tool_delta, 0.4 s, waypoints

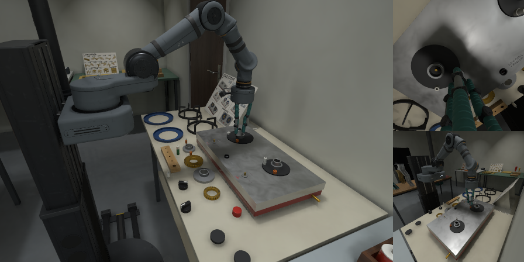R 199 441 899, 0 100 -1, 35 0 -94, 28. Base. Camera 588, 0 45 89, 100 -1 0

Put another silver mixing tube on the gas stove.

R538459511500500500472 B500500500
